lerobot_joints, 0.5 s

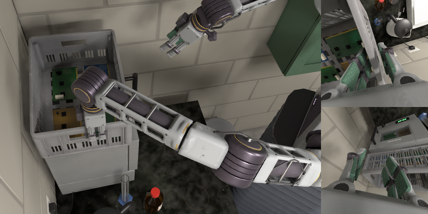R joints 135 -2 -112 68 -66 73 -123, 628 147 639, 50 6 -87, -14 99 -1, 50. L joints -47 141 34 54 -51 89 -137, 676 507 539, 1 2 -100, -69 72 1, 28. Torso joints 506. Camera 311 876 1467, 22 -50 -84, -85 -52 8
{"right_j1.pos": 134.9, "right_j2.pos": -2.3, "right_j3.pos": -111.5, "right_j4.pos": 68.2, "right_j5.pos": -65.8, "right_j6.pos": 72.7, "right_j7.pos": -122.8, "right_grip.pos": 45, "left_j1.pos": -47.4, "left_j2.pos": 140.8, "left_j3.pos": 33.7, "left_j4.pos": 54.1, "left_j5.pos": -51.0, "left_j6.pos": 89.3, "left_j7.pos": -137.4, "left_grip.pos": 25, "t1.pos": 506.5}

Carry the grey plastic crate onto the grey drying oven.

{"right_j1.pos": 134.9, "right_j2.pos": -2.4, "right_j3.pos": -111.5, "right_j4.pos": 68.1, "right_j5.pos": -65.8, "right_j6.pos": 72.7, "right_j7.pos": -122.8, "right_grip.pos": 45, "left_j1.pos": -46.8, "left_j2.pos": 140.5, "left_j3.pos": 33.5, "left_j4.pos": 54.9, "left_j5.pos": -51.1, "left_j6.pos": 89.2, "left_j7.pos": -136.5, "left_grip.pos": 44, "t1.pos": 506.4}
